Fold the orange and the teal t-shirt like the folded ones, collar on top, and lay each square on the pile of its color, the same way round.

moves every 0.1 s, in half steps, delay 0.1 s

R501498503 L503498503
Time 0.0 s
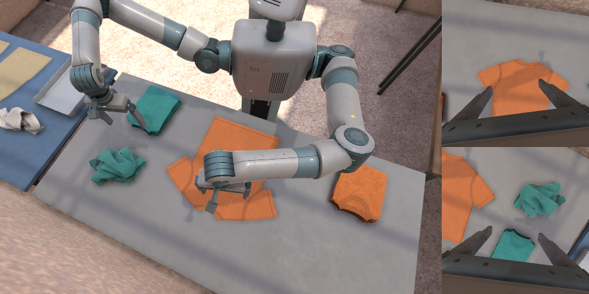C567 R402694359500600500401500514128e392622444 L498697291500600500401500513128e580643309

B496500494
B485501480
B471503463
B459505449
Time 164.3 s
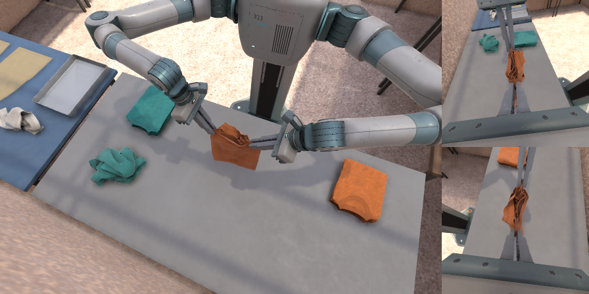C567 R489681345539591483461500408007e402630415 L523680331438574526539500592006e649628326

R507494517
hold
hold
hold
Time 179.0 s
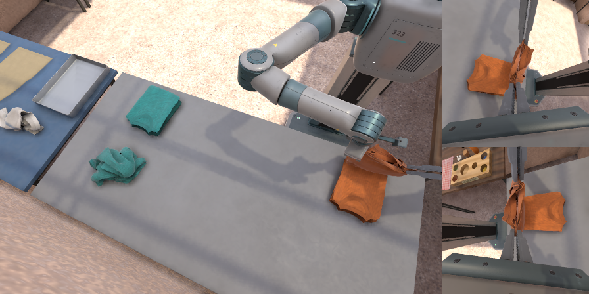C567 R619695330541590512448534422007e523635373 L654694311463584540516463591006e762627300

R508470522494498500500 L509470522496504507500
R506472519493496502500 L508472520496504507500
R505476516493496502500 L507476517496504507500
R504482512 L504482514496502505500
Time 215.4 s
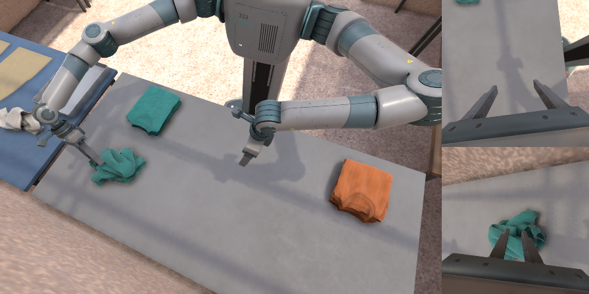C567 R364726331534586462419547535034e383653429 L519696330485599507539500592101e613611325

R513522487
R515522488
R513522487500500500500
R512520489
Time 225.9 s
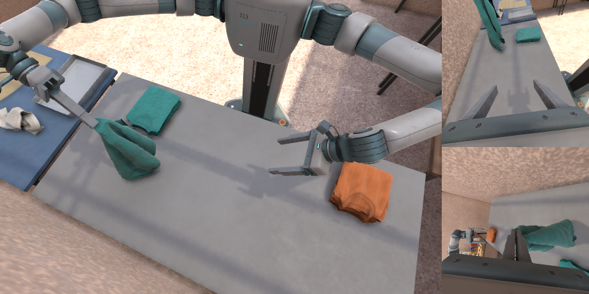C567 R410638328561566457438574526003e382621437 L540677317433572521534505594101e660632343

R551436504499500491500 L504478493502498513500
R552438507499500491500 L504478493504498514500
R552438507497498491500 L504478495504498512500
R551440506497498491500 L502478494504498512500
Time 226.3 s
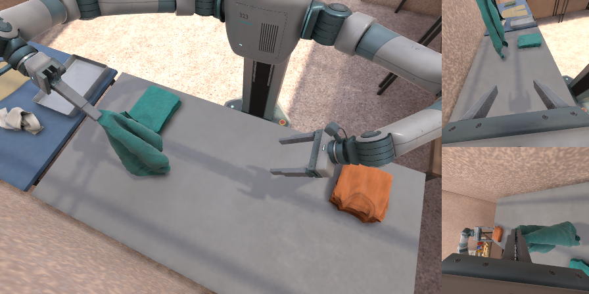C567 R418629329564563456442577525003e383618437 L540674316428566522533505594101e662633345

R551442506496498492500e509478492 L502476494503498511500
R551444506496498492500 L502476494503498511500
R551446506496498492500 L503476492504498512500
R549448506499500491500 L502476494504498512500
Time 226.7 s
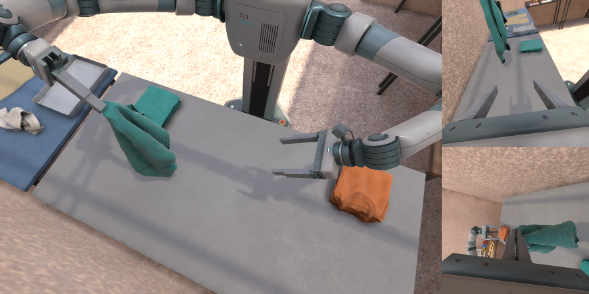C567 R426620329567560456444580523003e384615437 L541671314424561522532505595101e664635346

R547450505498500493500 L501478492504498512500
R547450505498500493500 L500476494504500514500
R546452507496500492500 L500476494504498514500
R546452507496500492500 L500474494504498514500
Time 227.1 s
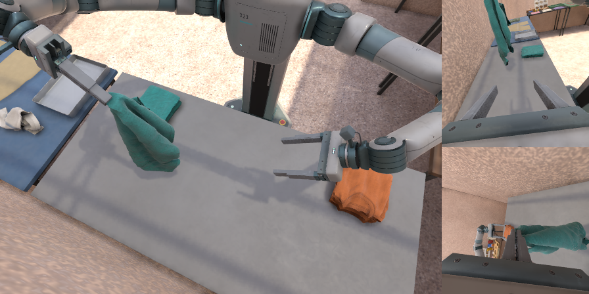C567 R433612330569557455447582523003e385612436 L541667313420555523531505595101e665636346

R546454507496500492500 L500474494504498512500
R544454506e511480493 L499474491503498511500
R545456504497500495500e511478491 L499474491503498511500e498500499
R545458504497500495500 L499474491503498511500e500498500
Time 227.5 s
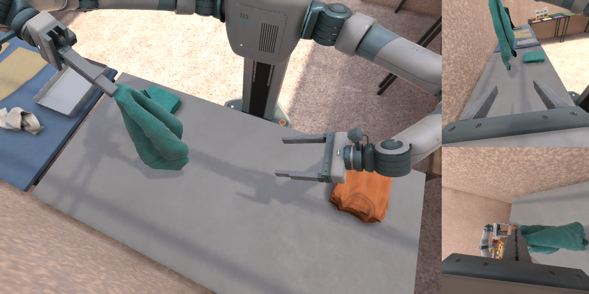C567 R440605330571554454450584521003e387610435 L541663311416550523530505595101e665637347

R544460506498500493500 L498474493504498512500
R544458506496500492500 L498474493504498512500
R542460506496500492500 L498474493504500512500
R542462506496500492500 L498474493504500514500
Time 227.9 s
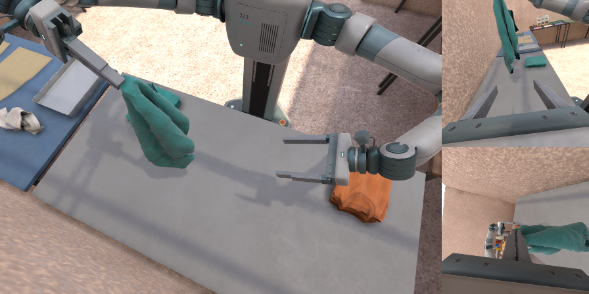C567 R447599330573551454453586520003e388607435 L540660310413544523528505596101e666637347

R544462506 L496474492504498514500
R544464506498500493500 L496472492504498514500
R542466506497500495500 L496472494503498511500
R530476506497500495500 L499480497
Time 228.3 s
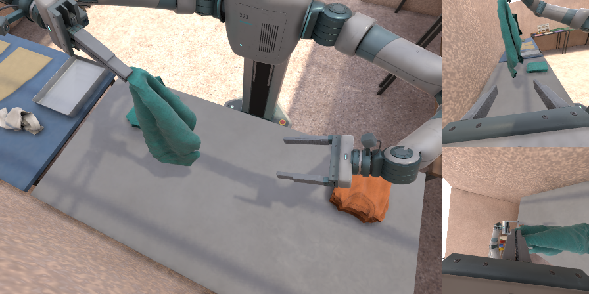C567 R454593331574548453456588519003e389605434 L540656308410537524527505596101e666639347

L498488499501500504500
hold
hold
hold
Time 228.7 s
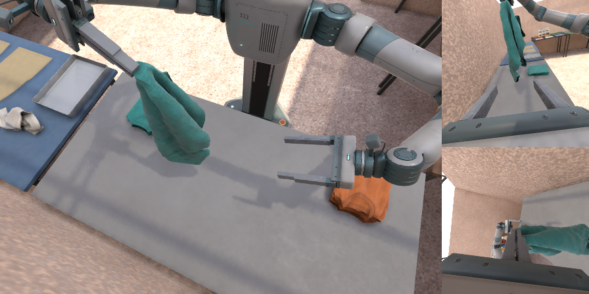C567 R457591331575546453457588519003e389605433 L540654308409534524527505596101e666639347

hold
hold
hold
R498498506 L498496506
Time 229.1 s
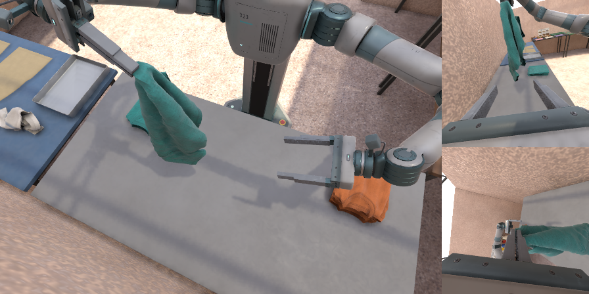C567 R457591331575546453457588519003e389605433 L540654308409534524527505596101e666639347

R496498505
hold
L499498504
hold
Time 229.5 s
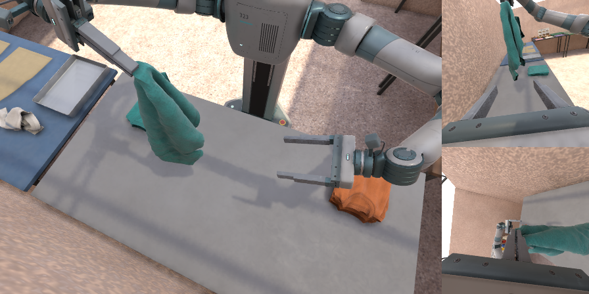C567 R456591331575546453457588519003e389605434 L539654308409534524527505596101e666639347

hold
hold
hold
hold
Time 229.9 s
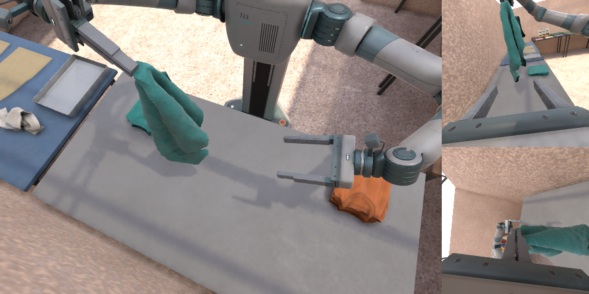C567 R456591331575546453457588519003e389605434 L539654308409534524527505596101e666639347

hold
hold
hold
hold
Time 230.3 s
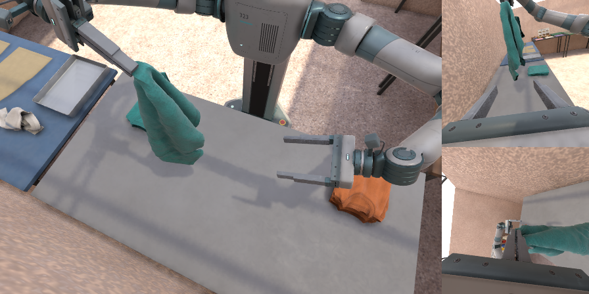C567 R456591331575546453457588519003e389605434 L539654308409534524527505596101e666639347

hold
hold
hold
hold
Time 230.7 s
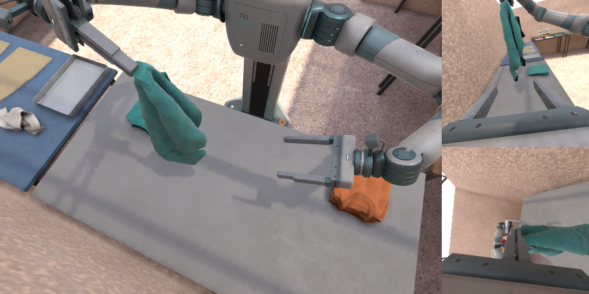C567 R456591331575546453457588519003e389605434 L539654308409534524527505596101e666639347

hold
hold
hold
hold
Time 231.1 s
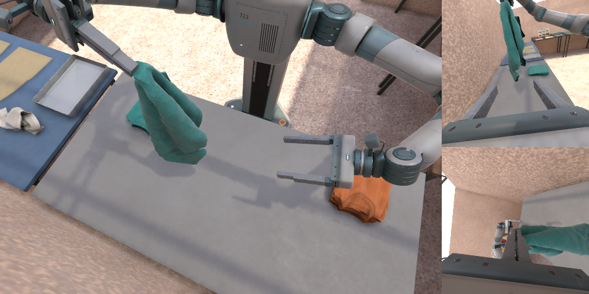C567 R456591331575546453457588519003e389605434 L539654308409534524527505596101e666639347

hold
hold
hold
R465512497499500502500 L509502499499500497497
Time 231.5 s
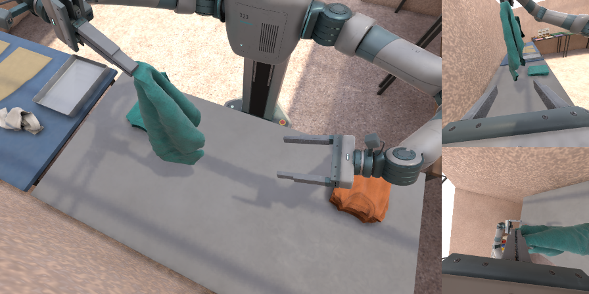C567 R456591331575546453457588519003e389605434 L539654308409534524527505596101e666639347

R432526490501500503500e496516494 L520506496497500495500
R404538483501500503500e494520492 L527508494498500493500
R399542481503500505500 L530510493497500491500
R403546480503500505500 L530510493497500491500
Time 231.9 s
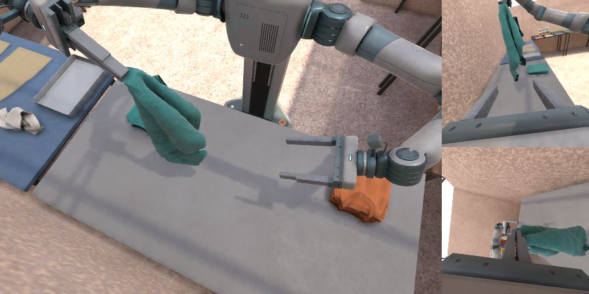C567 R446595329574547453456588519003e388608433 L542655307410537523527505596098e667639348

R411546483503500505500 L530510493497502491497
R419546484503500505500 L532510494497502491500
R425548485503500505500 L532510494497502491500
R435548487502500507500 L530510491497500491500
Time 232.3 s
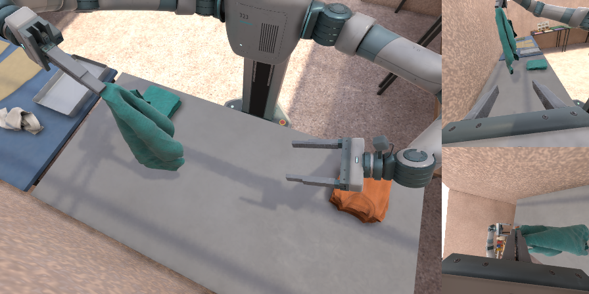C567 R432603326573550454454586520003e388611431 L547657305412541523528505596095e668638349

R443550487 L530510493495500490500
R453550489502500507500e503514486 L530510493495502490500
R463550492e501514492 L529512495497502491497
R472552495503500505500 L528512492497502491500
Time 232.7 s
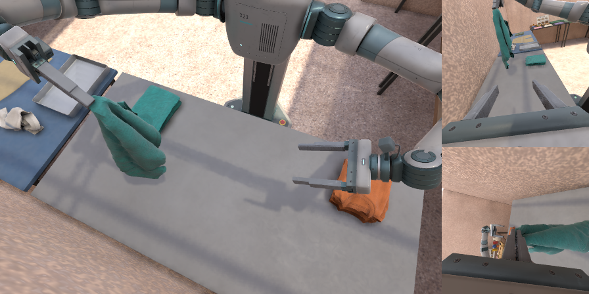C567 R423611323572553455451585521003e388614429 L552659304415547523529506596093e668638350

R482552498503502505500 L528512492497500491500
R490552499 L528512492497500491500
R499552502501500504500 L527512494497500491497
R508554503 L525512496497502491500
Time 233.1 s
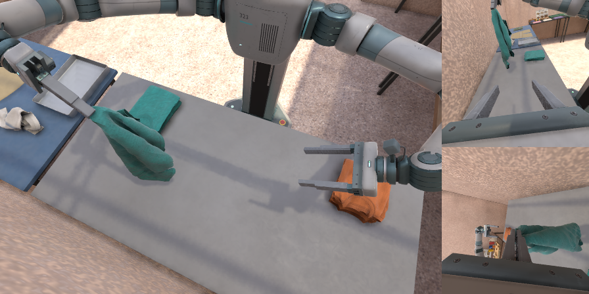C567 R420619322570555455449583522003e386617430 L556661302417551522530506595089e669638350

R515556501501500503500 L525512496495502490500
R520556498501500503500 L523512493495502490500
R522558497501500503500 L523512493497500491500
R526558498501500503500e494518504 L523512495497500491500
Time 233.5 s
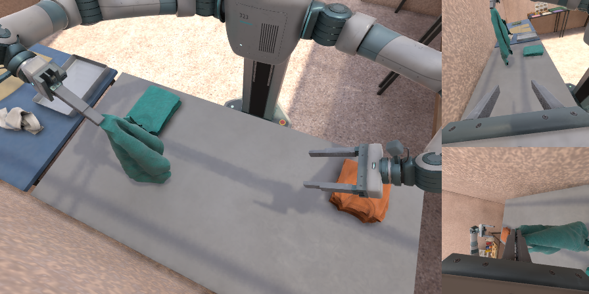C567 R422629322569557455447582523003e384622432 L560663301420556522531506595089e669638351

R528558499501500503500e495518503 L523512495497500491496
R532558498501500503500 L523512495497502491500
R534558499501498503500 L523512495497502491500
R539558496501498503500 L520512496497502491500
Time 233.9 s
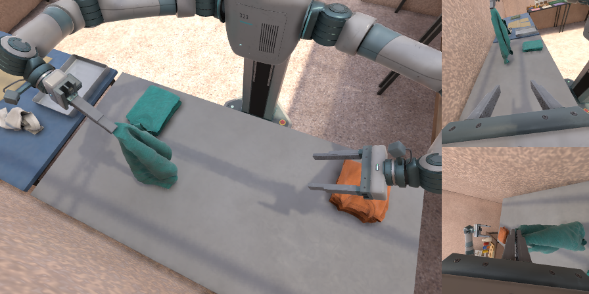C567 R427638321568558456446581523003e383625433 L564666300423560521531506595085e669637351

R544558496 L518512496495500490500
R552558496503500503500 L518512496495500490500
R558556496 L518512496497500491497
R563556496503498503500 L518514497497502491500
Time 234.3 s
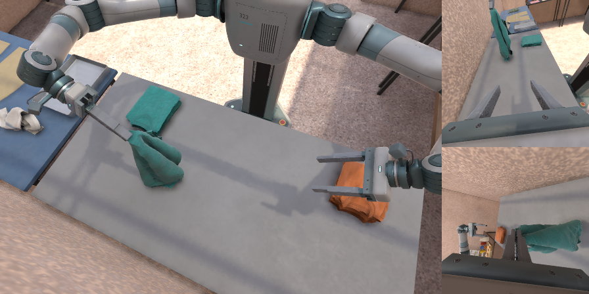C567 R434648320568560457445580524003e383628432 L567668299426565520532507594085e669637351

R567558495e506510483 L516514497497502491496
R569556496501498503500e507510479 L514514496497502491500
R571556494 L514514496497500491500
R573556495501498503500 L513514498497500491500
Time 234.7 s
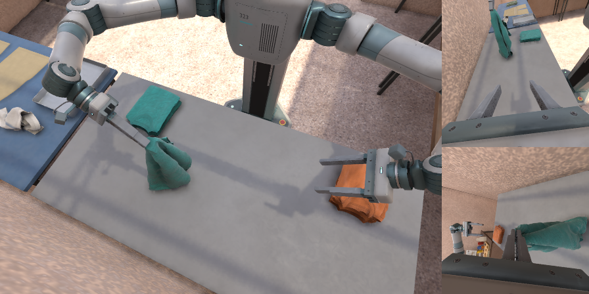C567 R444657319567561458443579524003e384630430 L569670298430568520533506594080e669637351

R575556496 L513512500497500491497e495488496
R573558495503498503500 L511514497497500491500e495488496
R573558497 L511512497497500491500e494494494
R569558496 L511514497497500491500e494498494
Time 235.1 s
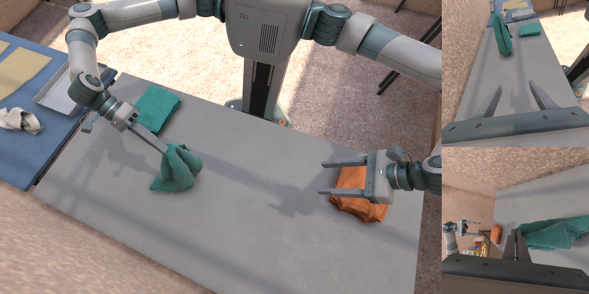C567 R456666317567563460442578525003e385632425 L571673297433572519533506594077e669636351

R569558496502500501500 L511514497497500491497
R565558496501500503500 L511514497496502492500
R565556496501498503500 L509512497496502492500
R563558496501498503500 L511514497496500492500
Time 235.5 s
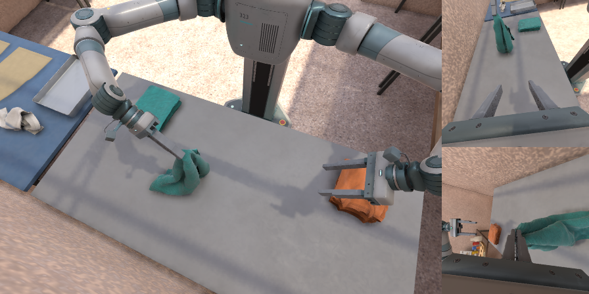C567 R467676316566564460441577525003e388634420 L573675296437575518534506594074e669636350

R563560496503498503500e522512459 L511514497497500491496
R565560496e525506458 L511514499497500491500
R565558496e528506454 L511514499497500491500
R563558496501500503500e527512456 L511514499497500491500
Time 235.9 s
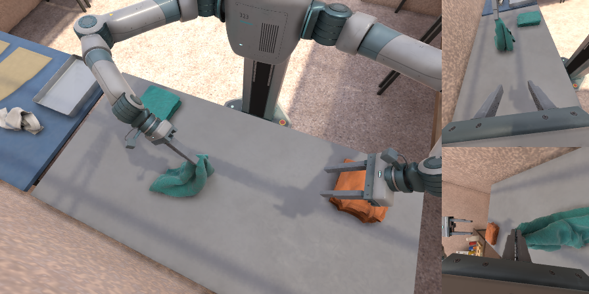C567 R477686315566565462440575526003e391635414 L575678295441579517535506594070e668635350

R563558496e530514453 L509514499496500492497
R562560497503500503500e530516455 L509514499496500492500
R562560497e532518454 L509516499496500492500
R560558497503498503500e535518453 L509516499497500491500
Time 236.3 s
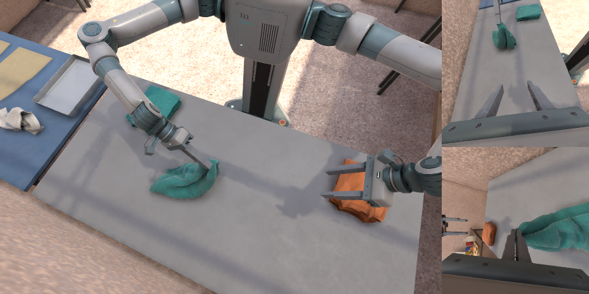C567 R487695314565567463439574527003e396637407 L577680295444581515535506594067e668635350

R561558495e537518451 L509516499497500491497
R558556496501498503500 L507512498497502491500
R556554496 L507514498497502491500
R556552497501500503500 L507514498496500492500
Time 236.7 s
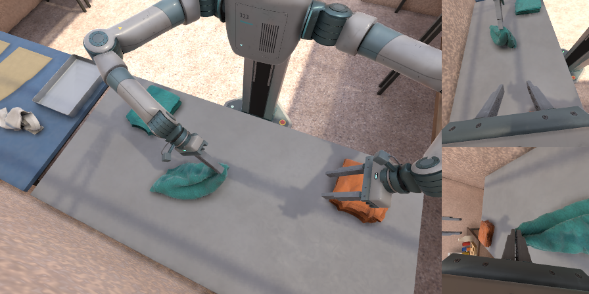C567 R497705313564568465437573527003e401639400 L578683294448584514536506593064e668635349

R556552497 L506514500496500492496
R554550497503498503500 L508516501496500492500
R554548497 L508516501497500491500
R552544496503498503500 L506516500497500491500
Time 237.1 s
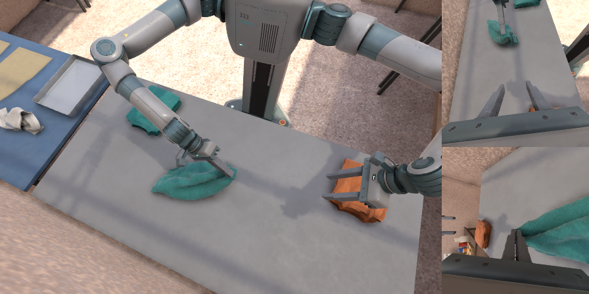C567 R506713312563569466436572527003e407642393 L580686293452587513536506593060e668635349

R549544497e548508457 L504516499497500491497
R549544497503500503500e547510459 L504516501497500491500
R549544497e547512461 L504516501497500491500
R547542499501500504500 L504516501496500492500
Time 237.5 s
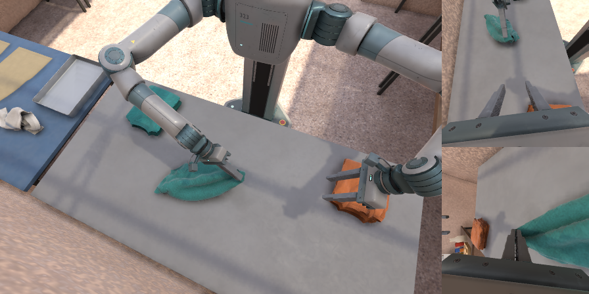C567 R514721311563571467435571528003e414643387 L581689293456589512536506593057e667635349

R545542498501498503500 L504514501496502492497
R545540498503498503500 L504516501496502492500
R545540498503498503500 L502516501497500491500
R545538498 L502516501497500491500
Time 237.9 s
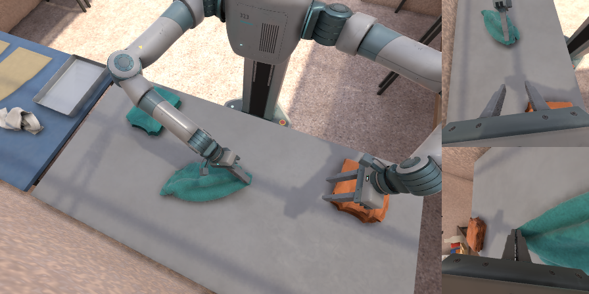C567 R522728310562572469434569529003e421646382 L581692293460591510537506593054e666635348

R545538498501500503500 L502516501497500491496
R543536497501500503500 L501516503496500492500
R539534498503500503500 L499516502496500492500
R527522501 L499512504
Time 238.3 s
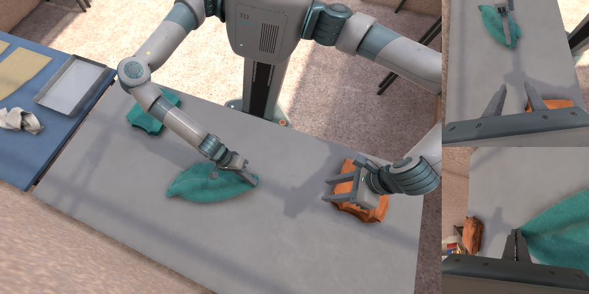C567 R529734309561573470433568529003e428648378 L582695292465593509537506593050e666636347

R515512501
hold
hold
hold
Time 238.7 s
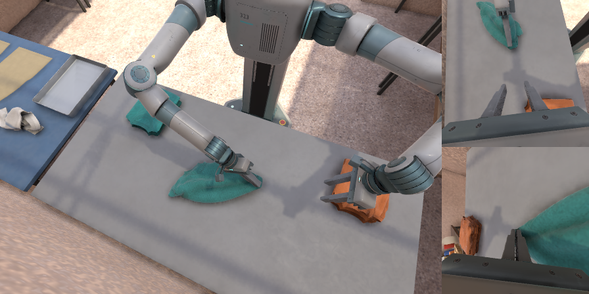C567 R531736309560574471432567530003e430649377 L582696292466594508537506593050e665636347

hold
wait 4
R499496504500500500512
R499494504500500500527
R501492504
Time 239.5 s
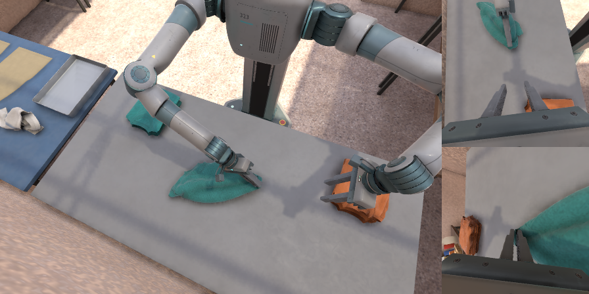C567 R531736309560574471432567530030e430649377 L582696292466594508537506593050e665636347

R499486504499500502503
R496476505501500504500
R492462506501500509503e508458494 Le495498496
R487444508504500512500e508442496
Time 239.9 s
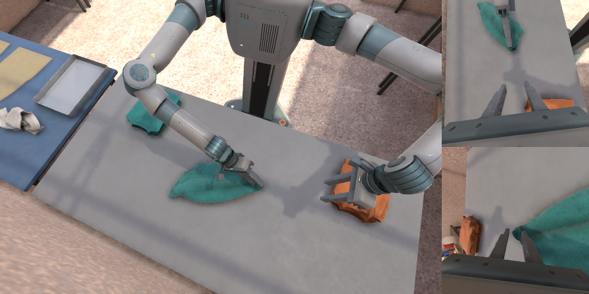C567 R531733309559576471431565530036e430646377 L582696292466594508537506593050e665636347

R479428512506500513503e502434501
R473422516506500513500e496428507 L499496502
R466424518506498515503
R461432523501494515500
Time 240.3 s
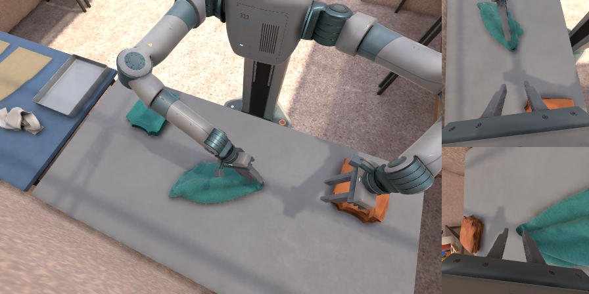C567 R527722311553580473426559532042e430633378 L582696292466594508537506593050e665635347

R455440527499488516503
R444446534496484518500
R435450544496480518503
R423452554496480518500e450458542
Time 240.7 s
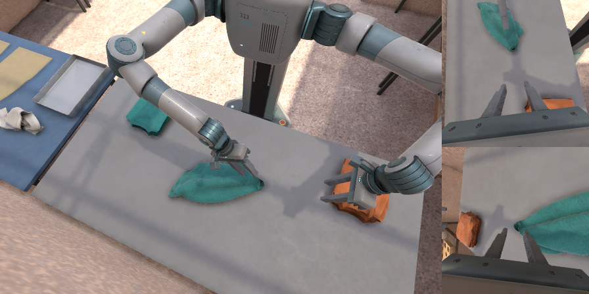C567 R519714315547585476419552525048e425625382 L582696292466594508537506593050e665635347

R414454562496480518503e443458551
R406456568496480518500e438454559
R401458570494480517503
R396460573494480517500
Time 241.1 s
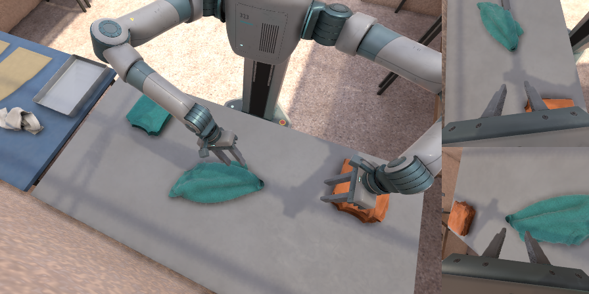C567 R505707325541588478412545515054e415617391 L582696292466594508537506593050e665635347

R393464574496480520500
R392470571496480520500e437472576
R393474568496480520505e441476575
R395482562496480518500e443482576
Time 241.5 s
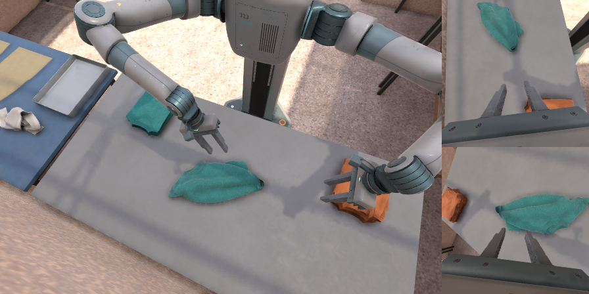C567 R488702335535592479407536504059e404612404 L582696292466594508537506593050e665635347

R398486559496480518500
R403492552494476517500
R406494547493472515500
R408498543493468515500
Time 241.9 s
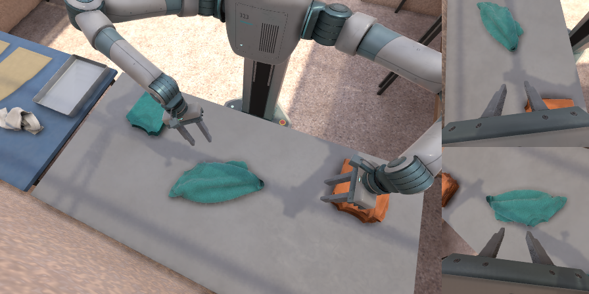C567 R472700344529594480404527491059e396611415 L582696292466594508537506593050e665635347

R410500544494466513500e457514566
R410502542494466513500
R410502542494466513500
R413502541492466512500
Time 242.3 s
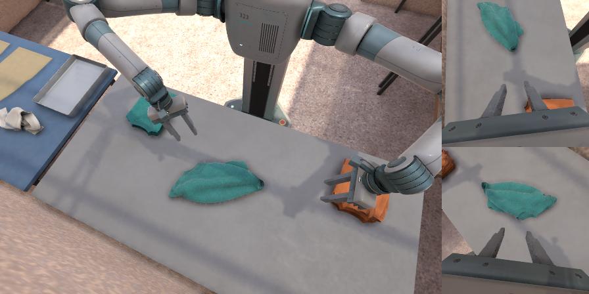C567 R458700350526595482406520472059e389614427 L582696292466594508537506593050e665635347

R413502541492466512500
R413504539492464512500e470518564
R415506539492464512500
R415508539493466515500
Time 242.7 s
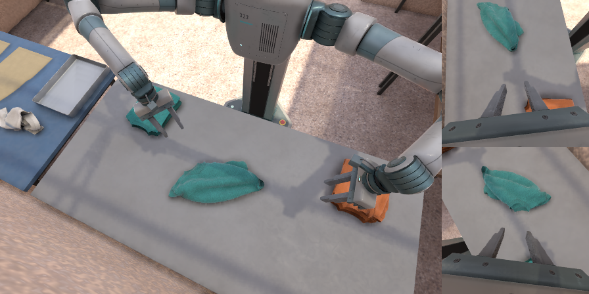C567 R444701356523596482412513454059e383617438 L582696292466594508537506593050e665635347

R420510537494468513500
R442508527495476509500
R467504516
hold
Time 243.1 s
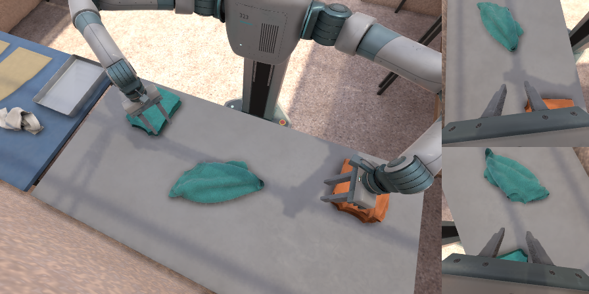C567 R434702360521596482420507441059e380621446 L582696293466594508537506593050e665635347

hold
R499500502499500502500
hold
hold
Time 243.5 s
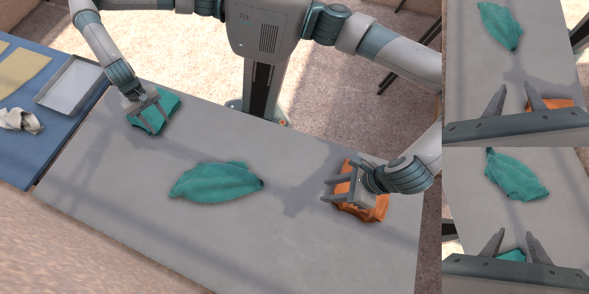C567 R434703360520596482420506440059e380621446 L582696292466594508537506593050e665635347

hold
R496496505498498499500 L463500511494510498500
R491492508497496497500 L425502517489520496497
R488492511495494496500 L391504525483528494500
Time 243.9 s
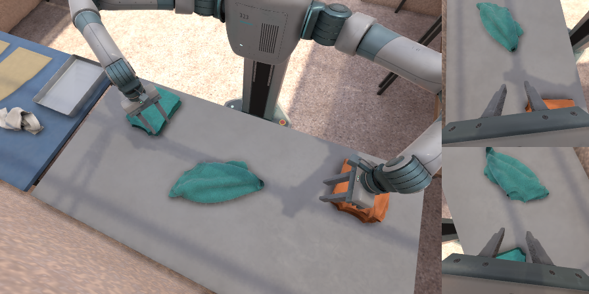C567 R433702360521596482420506440059e380621447 L578697293467594507541507591049e663635345

R484492511494492494500 L377504527481532494500e428484444
R485492514494492494500 L375506526480532496500e422480444
R487490513492492493500 L380508525480532496500e415482444
R487490513493494496500 L382510526480532496500e416482449
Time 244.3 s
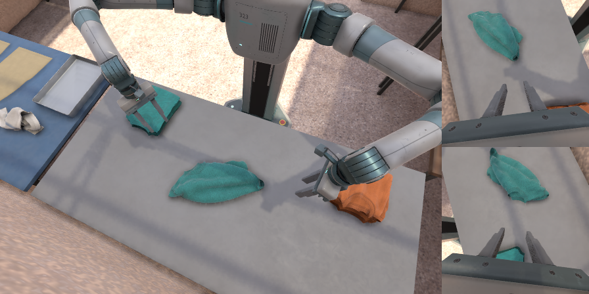C567 R431701362525595479423506436059e378623452 L558698297472596503556515581047e652632337

R488490511493494496500 L382512526480534496497
R486490510493492496500 L382512524480534496500
R486490510494492494500 L385512523482532496500
R487492513494492494500 L386514521482532496500
